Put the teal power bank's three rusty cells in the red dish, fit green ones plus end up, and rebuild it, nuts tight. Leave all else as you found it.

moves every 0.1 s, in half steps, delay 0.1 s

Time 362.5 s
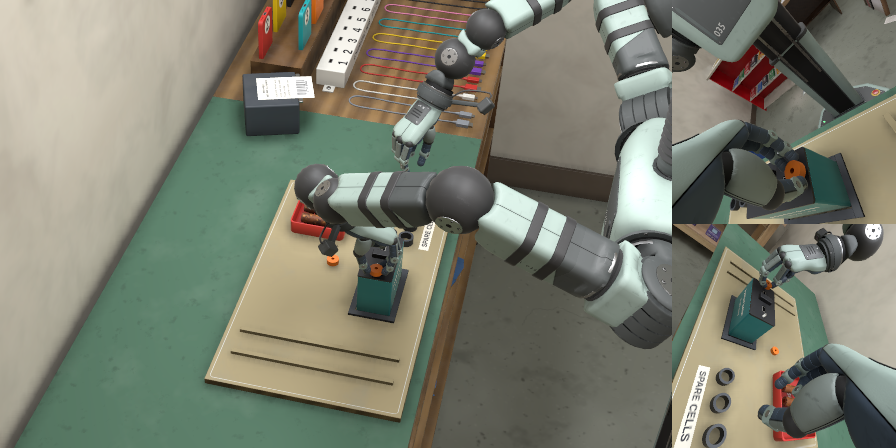C542 R539811636501600499426501433013t512522604i513557606m506537562r492534555e615732678 L521819579500600501400500501015t513474604i520446605m505446605r492464547e546745537

L503500499499610502500
L503502499499608502500e529522575
L504500498499594502500
L504500498500574500500
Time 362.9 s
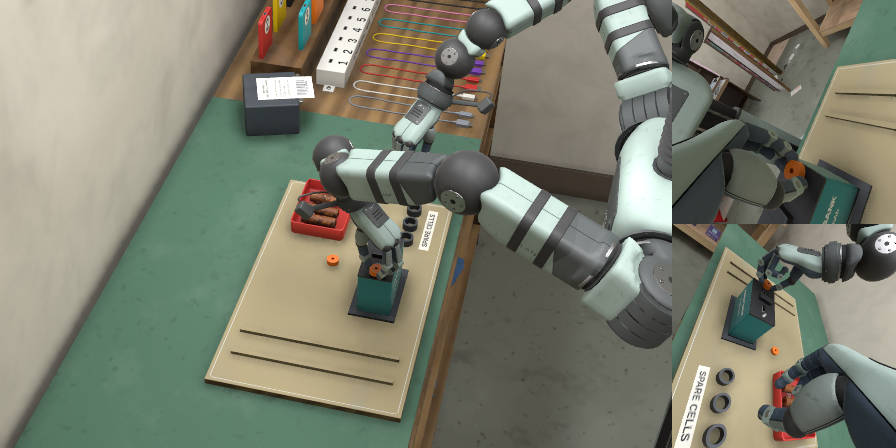C542 R539811636501600499426501433013t512522604i513557606m506537562r492534555e615732678 L521819579500600500430500571015t513474604i520446605m505446605r492464547e552749552

L504500498500546500500
L502500497500518500500
hold
hold
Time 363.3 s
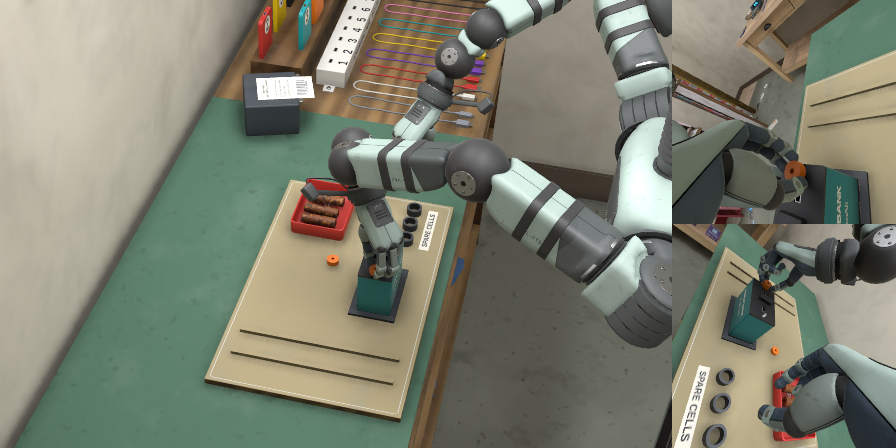C542 R539811636501600499426501433013t512522604i513557606m506537562r492534555e615732678 L521819579500600500446500584015t513474604i520447605m505446605r492464547e554749556

Lt500492498i499505499m500503499
L502500497500498500500t500498500i500501500m500501500
L502498497500494500500t500501500i500499500m500499500
L502498497500486500500
L502500497500470500500t500501500i500499500m500499500
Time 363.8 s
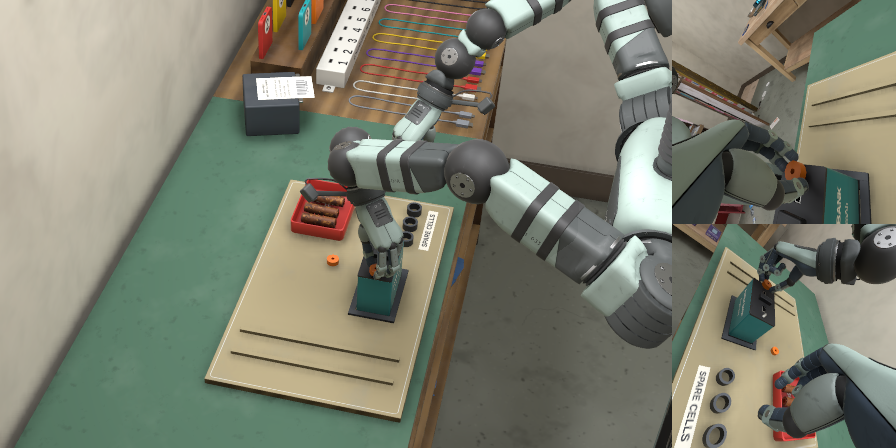C542 R539811636501600499426501433013t512522604i513557606m506537562r492534555e615732678 L521819579500600500442500581018t512476604i520445605m505445605r492464547e553749555

L502500497500450500500i500499500m500499500
L502498497502424501500t500503500i500496500m500497500
L502498497502404501500t500504500i500496500m500496500
L500498496500394500500m500497500r500500501
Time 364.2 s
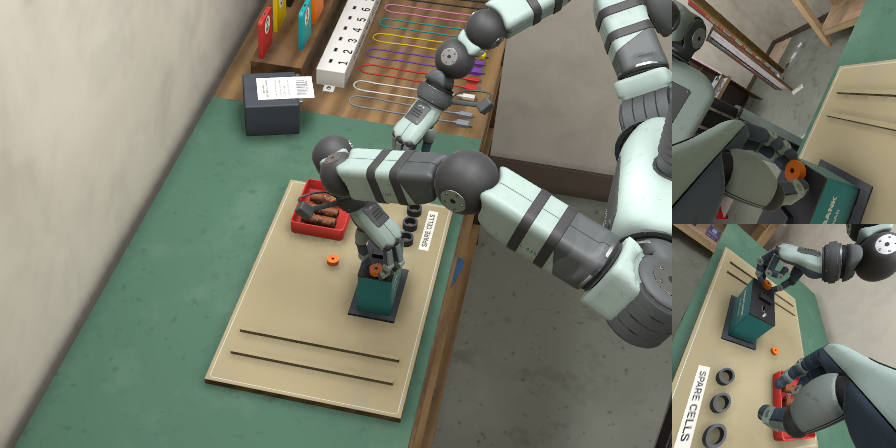C542 R539811636501600499426501433013t512522604i513557606m506537562r492534555e615732678 L521819580500600500409500541023t512478604i520442605m505442605r492464547e548748546

L502498497501392498500r500501504
L502498497501392498500t500502500
L504498498500394500500m501500500r500501505
L504498498500394500500r500501504
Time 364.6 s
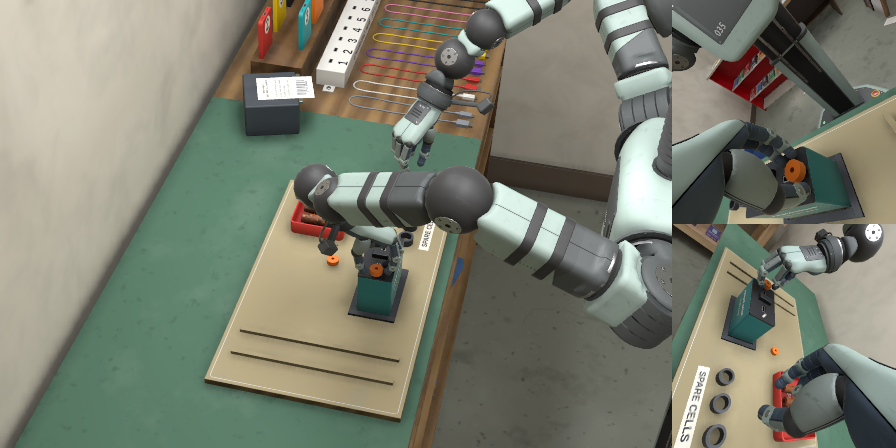C542 R539811636502600499426501433013t512522604i513557606m506537562r492534555e615732678 L521819579500600499407500462027t512480604i520441605m505441605r492465552e546741529

L502498497502392501500r500501504
L502498497503392499500e516460418
L502498497503394499500
L502498497500394500500
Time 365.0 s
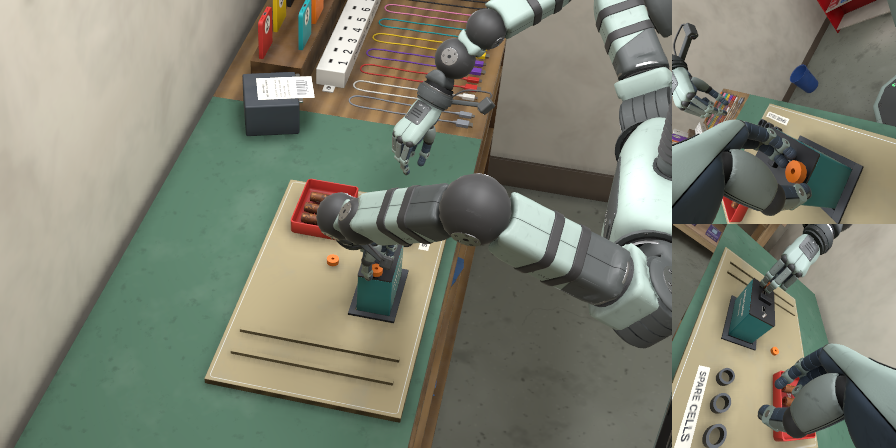C542 R539811636501600499425501433013t512522604i513557606m506537562r492534555e615732678 L521819579500600500473500404028t512481604i520441605m506441605r492466555e550731513

L501498498500394500500
L503498499502392501500
L503498499502392501500
L503498499500396500500e524470537
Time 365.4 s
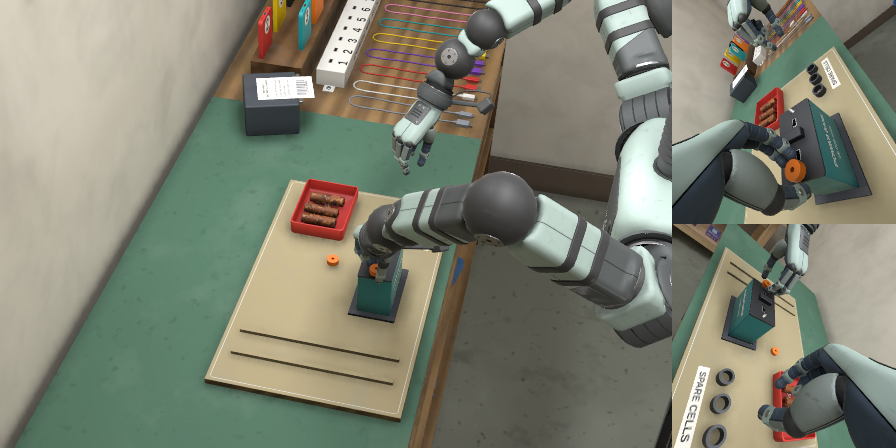C542 R539811636501600499426501433013t512522604i513557606m506537562r492534555e615732678 L522819578500600500541500409028t512481604i520441605m506441605r492466555e556723509

L502498501501398498500
L502498501501398498500
L502500501500396500500
L502500501500394500500
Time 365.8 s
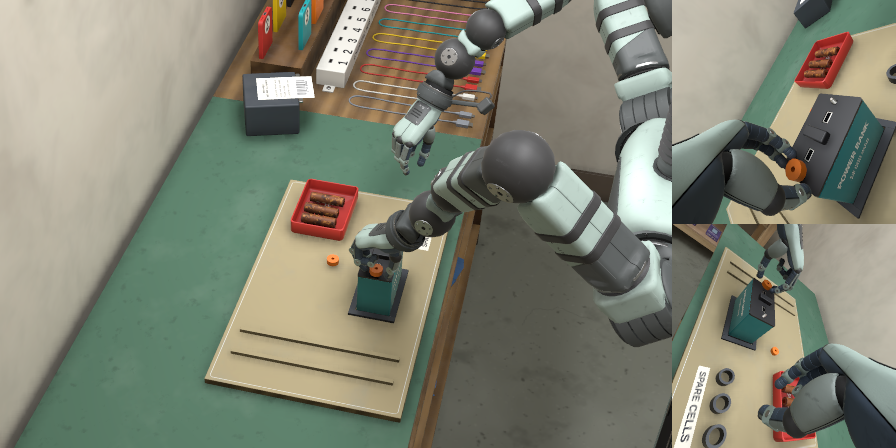C542 R539811636501600499426501433013t512522604i513557606m506537562r492534555e615732678 L522819578501600499596499471028t512481604i520441605m506441605r492466555e563718527

L501498498500392500500
L501498498500392500500
L499498497500392500500e499546580
L501500498500408500500e482552555
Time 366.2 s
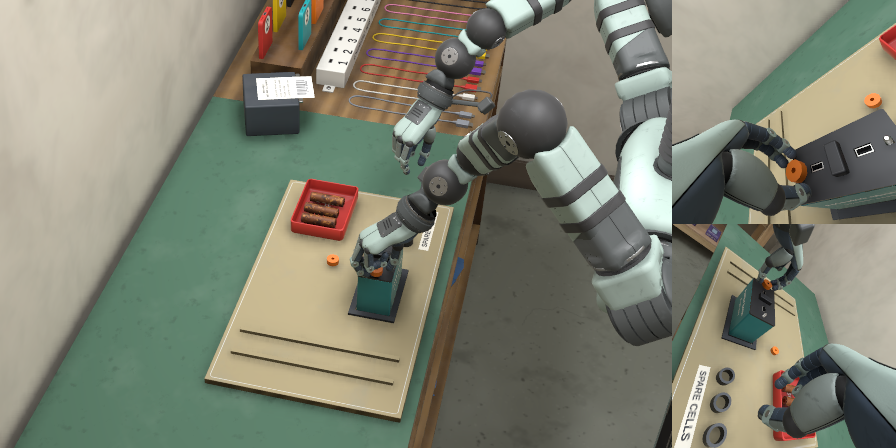C542 R539811636501600499425501433013t512522604i513557606m506537562r492534555e615732678 L522819579500600500592500540028t512481604i520441605m506441605r492466555e567723548

L502502497500430500500
L502500497500460500500
Le495514508
L503498495
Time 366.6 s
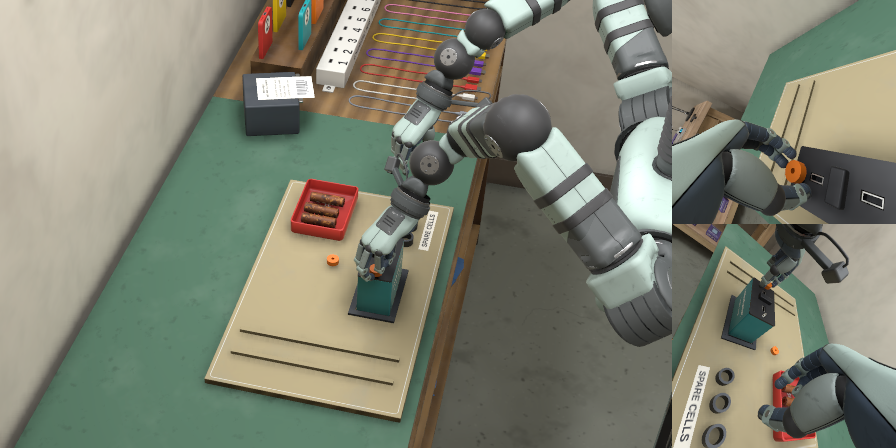C542 R539811636501600499426501433013t512522604i513557606m506537562r492534555e615732678 L522819579500600500573500568028t512481604i520441605m506441605r492466555e565729553

hold
hold
hold
hold
L499498497
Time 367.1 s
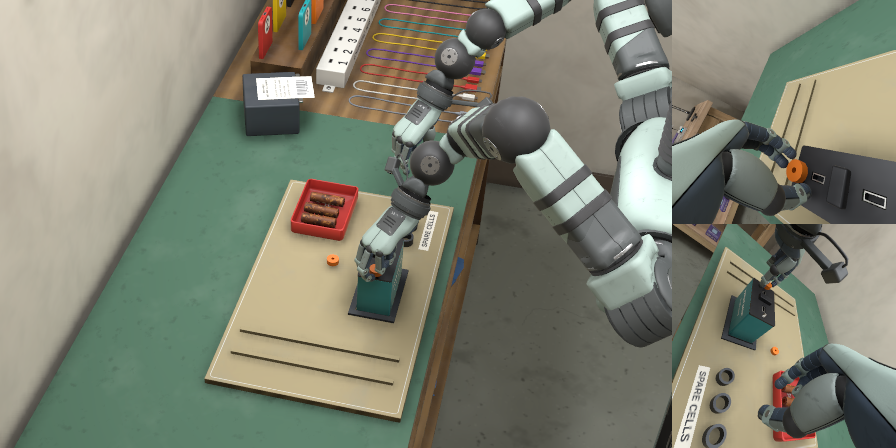C542 R539811636501600499426501433013t512522604i513557606m506537562r492534555e615732678 L522819579500600500574500568028t512481604i520441605m506441605r492466555e565729553

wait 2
L501500498t501499500i499501500
Lt501495500i499505500m500504500
hold
Lt500495500i500505500m500504500
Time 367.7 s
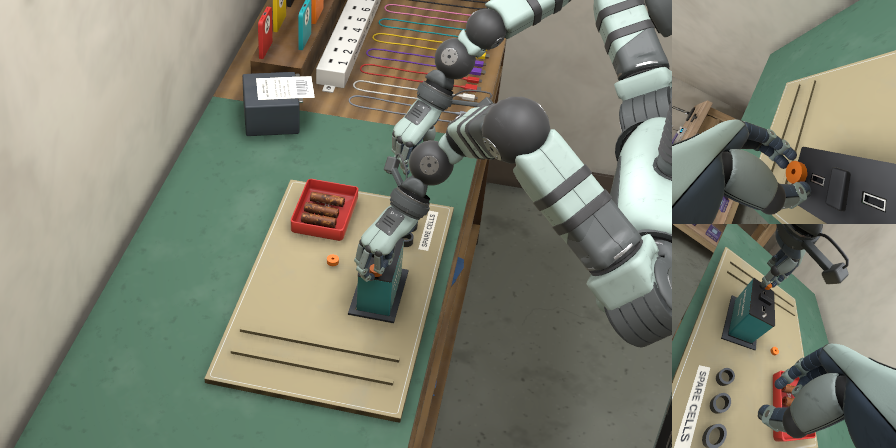C542 R539811636501600499426501433013t512522604i513557606m506537562r492534555e615732678 L521819579500600500574500568021t513477604i520444605m506444605r492466555e565729553

Lt500496500i500504500m500505500
Lt500497499i500502499m500501500
Lt500493498i500503499m500502499r500500498
Lt501490497i499505498m499503498
Lr500500497
L502498497500518500500t501492498m500503499
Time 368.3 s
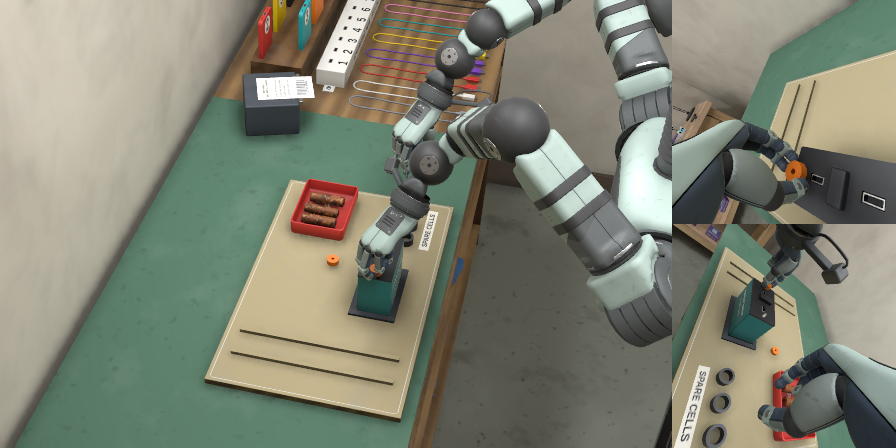C542 R539811636501600499426501433013t512522604i513557606m506537562r492534555e615732678 L522819579500600500574500568016t513475604i520446605m505447604r492466554e565729553

L502498497502542501500r500500498
L502500494502570501500r500500498
L500500496500594500500t500492498r500500498
L502500497499606502500
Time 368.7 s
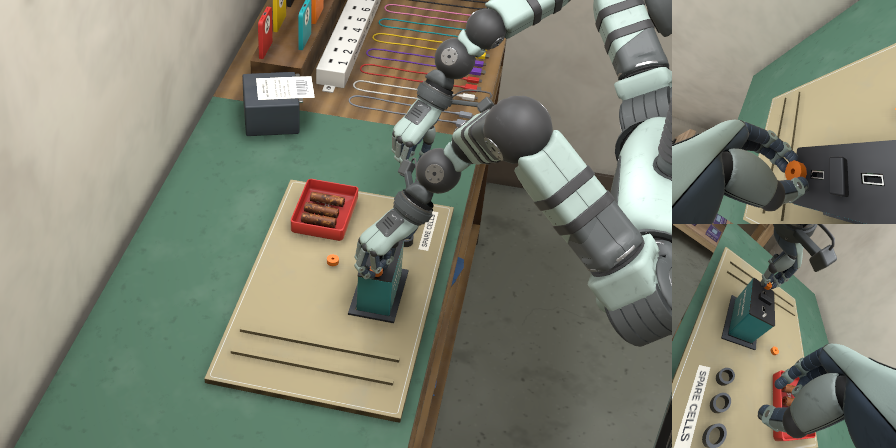C542 R539811636501600499426501433013t512522604i513557606m506537562r492534555e615732678 L521819579500600500594500535016t514475604i519447605m505447604r492466551e564722543

L502500497501608503500t499490497i500506499r500500498
L502500497502606501500t499489497m500503499r500500498
L500500496500606500500t499489497i499507498m500504499e482496401
L500500496500606500500t500489497r500499498e487504419
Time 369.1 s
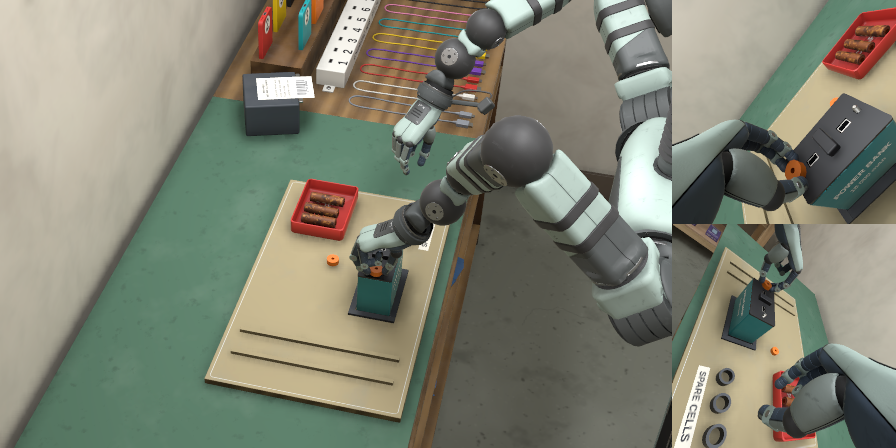C542 R539811636501600499425501433013t512522604i513557606m506537562r492534555e615732678 L522820579500600500590500457015t513474604i520447605m505447604r492466549e560719521

L502498497499604502500
L499500497500606500500
L499500497500608500500
L499500497502610501500t500493498i499505499m500503499r500499499
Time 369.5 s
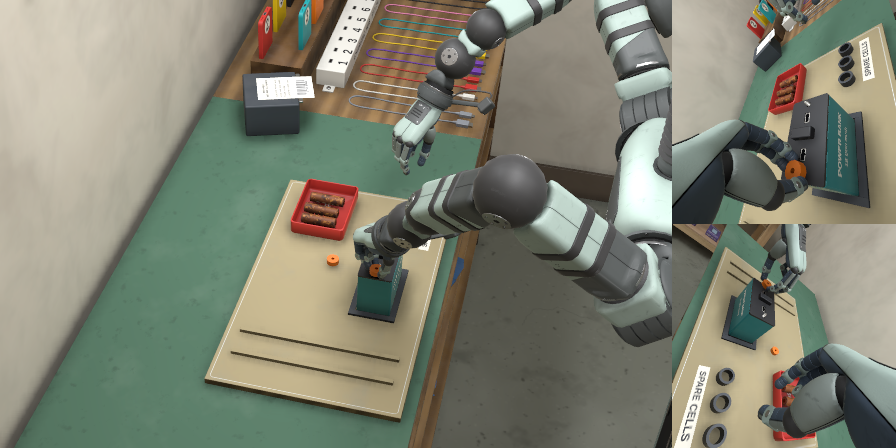C542 R539811636501600499425501433013t512522604i513557606m506537562r492534555e615732678 L521820579501600500534499406015t513474604i520446605m506447605r492465547e555725509

L501500498501610503500t500492498i499506499
L501500498499610502500t500491497i499507498m500504498
L501500498499610502500t500490497i499508498m500505498
L501500498499610502500
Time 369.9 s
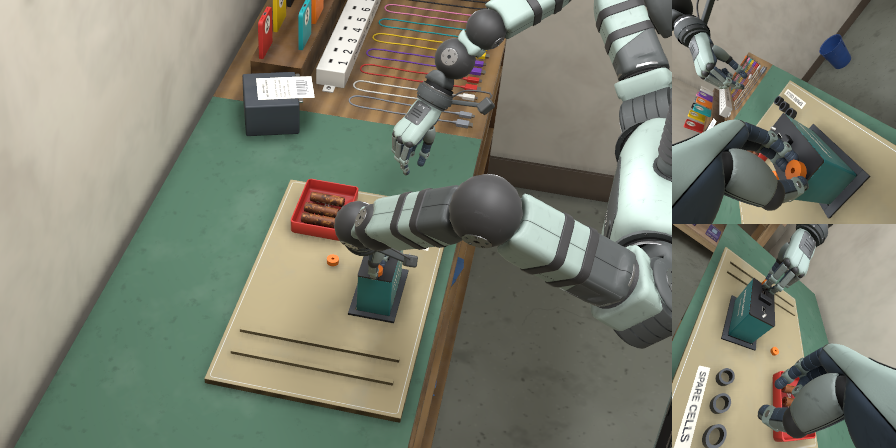C542 R539811636501600499425501433013t512522604i513557606m506537562r492534555e615732678 L521820579500600500455500411015t513474604i520446606m506447605r492464546e549733517

L501500498499610502500
L501500498499608502500
L501500498497608501500
L501502498497608501500
